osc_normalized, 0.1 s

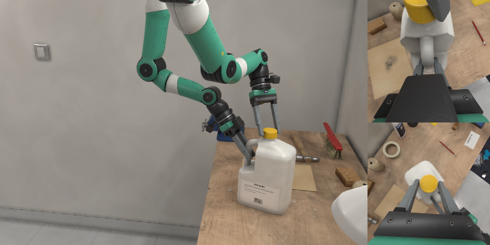R 320 -3 266, 11 -49 -87, -98 -21 0, 51. L 272 31 166, 52 -37 -77, -58 -81 0, 24. Base. Camera -89 -1158 738, 10 93 -35, 99 -11 1

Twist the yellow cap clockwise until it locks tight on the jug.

[0.000, 0.000, 0.000, 0.000, 0.000, 0.000, -1.00, 0.000, 0.000, 0.000, 0.000, 0.000, 0.000, -0.61, 0.000, 0.000, 0.000]
